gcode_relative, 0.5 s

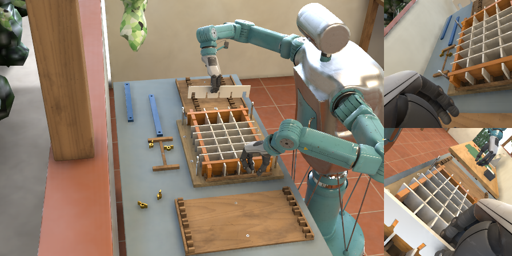R 489 -191 961, 1 -1 -100, 0 100 -1, 0, tips 15 39 124, 24 54 125, 7 54 125. L 469 348 968, 0 0 -100, -64 77 0, 16, tips 15 -31 124, 23 -62 126, 6 -62 126. Base. Camera 885 1473 1933, -15 -81 -56, -99 17 2

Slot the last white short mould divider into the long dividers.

T1 G91 G1 X9.0 Y72.3 Z-26.1 A0.1 B-0.1 C0.0 S0.5
T2 G91 G1 X0.0 Y0.0 Z0.0 A0.0 B0.0 C0.0 S15.8
